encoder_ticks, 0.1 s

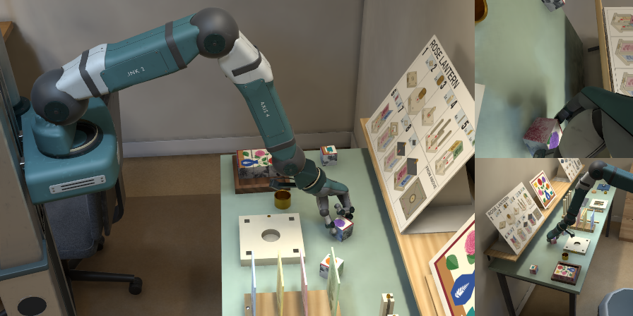R joints 13 63 98 -22 -49, 638 -145 31, 12 -49 -86, 90 42 -11, 23, tips 15 19 125, 15 71 125, 7 44 69. Torso joints 752. Base. Camera 107 -1202 1129, 20 77 -60, 96 -29 -4
2191,2766,3167,1793,1490,23,15,19,125,15,71,125,7,44,69,752,0,0,2048

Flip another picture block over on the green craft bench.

2200,2765,3125,1895,1635,8,15,24,124,15,66,125,7,44,69,752,0,0,2048
